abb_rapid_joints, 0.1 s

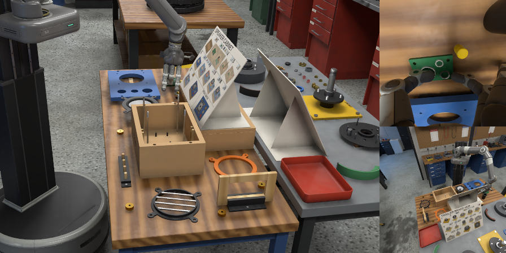R joints -76 76 -25 71 22 55 81, 352 543 813, -7 -8 -99, 57 -82 3, 36, tips 0 -31 158, 30 124 157, 0 29 160, -30 122 159. Torso joints 917. Base. Camera 1523 -1221 1694, -45 76 -47, 85 53 5
MoveAbsJ [-76.0,75.7,-24.6,71.2,22.0,54.9,81.0], vmax, fine, tool0;
g_MoveTo 36.1;
Set_thumb [0.0,-30.7,157.9];
Set_index [30.3,124.3,157.2];
Set_middle [0.0,28.7,159.7];
Set_ring [-30.3,122.1,159.4];
Set_torso [917.4];
Set_base [0.0,0.0,0.0];

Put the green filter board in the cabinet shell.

MoveAbsJ [-76.1,76.0,-24.7,70.9,22.0,55.0,81.1], vmax, fine, tool0;
g_MoveTo 36.4;
Set_thumb [0.0,-30.7,158.1];
Set_index [30.3,124.4,156.7];
Set_middle [0.0,29.1,159.8];
Set_ring [-30.3,125.5,156.0];
